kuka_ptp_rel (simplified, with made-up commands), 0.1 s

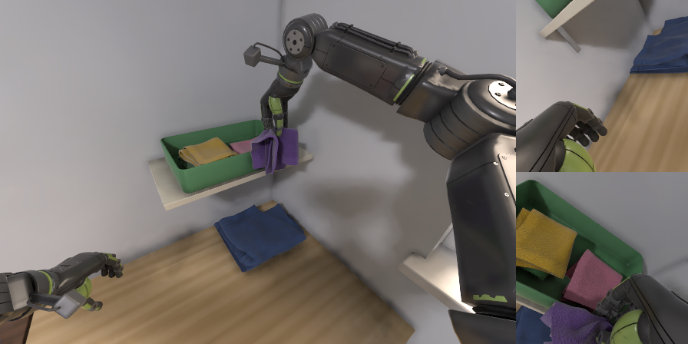R joints 124 36 -101 69 100 -82 26, 579 -222 1266, -14 -1 -99, 98 13 -14, 7, tips 6 37 123, 21 57 126, 5 61 127, -13 57 123, -27 53 109. L joints 109 69 -122 129 50 -45 58, 445 220 1000, 9 -4 -99, -93 35 -10, 50, tips 15 -14 125, 21 -80 126, 4 -79 125, -13 -80 122, -28 -82 109. Torso joints 471. Base. Head -18 32. Camera 109 -27 1461, 80 -26 -53, -31 -95 0

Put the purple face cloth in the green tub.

R: PTP_REL {A1 -0.71, A2 -0.89, A3 0.10, A4 -1.70, A5 -0.62, A6 0.85, A7 -0.56}
R: GRIP(0.0)
L: GRIP(50.5)
